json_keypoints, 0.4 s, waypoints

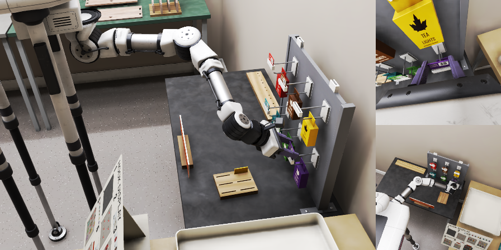R 801 -497 940, 82 -5 -57, -15 -98 -12, 49. Base. Camera 290 -1301 1769, 17 76 -62, 97 -26 -5
{"arm": {"points": [702.6, -491.2, 1008.4, 806.4, -463.4, 944.7, 796.3, -531.1, 936.1]}, "base": [0.0, 0.0, 0.000]}

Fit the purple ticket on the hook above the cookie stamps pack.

{"arm": {"points": [701.5, -488.2, 1003.5, 804.5, -466.8, 937.7, 795.3, -529.8, 933.6]}, "base": [-0.6, -0.3, 0.000]}
